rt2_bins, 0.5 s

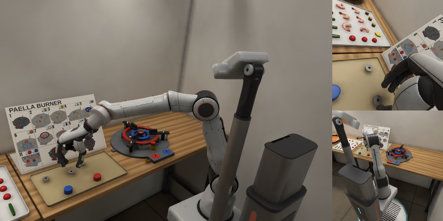R 485 524 64, 0 0 -100, 68 73 0, 41, tips 21 36 177, 34 98 178, 9 98 178, -14 57 94, -30 56 85. Base. Camera -480 796 760, 72 -57 -39, -58 -81 12

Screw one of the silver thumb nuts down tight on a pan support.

0 128 128 99 128 128 128 212 128 138 128 128 119 128 128 120 128 128 128 128 128 128 128 128 128 128
